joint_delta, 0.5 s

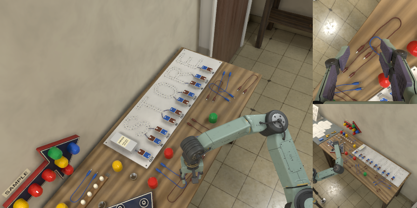R joints 33 113 -75 105 -63 98 -68, 631 186 951, 0 0 -100, 58 81 0, 55. Torso joints 567. Base. Camera 281 558 2102, 52 -36 -78, -65 -76 -8

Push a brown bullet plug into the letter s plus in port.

R530474438515460447822467
